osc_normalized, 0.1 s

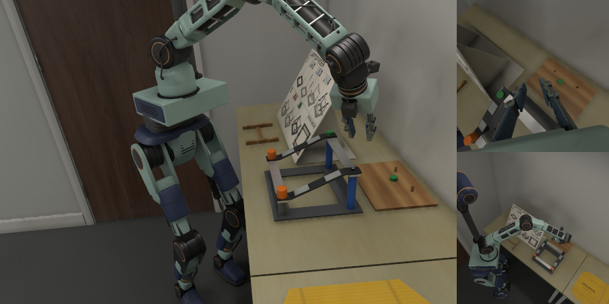R 617 185 145, -13 50 -86, 97 24 0, 36. Base. Camera 1054 -613 566, -70 55 -46, 66 75 -11

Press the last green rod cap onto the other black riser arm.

[0.087, 0.011, -0.040, 0.031, -0.005, -0.206, 0.41, 0.000, 0.000, 0.000]
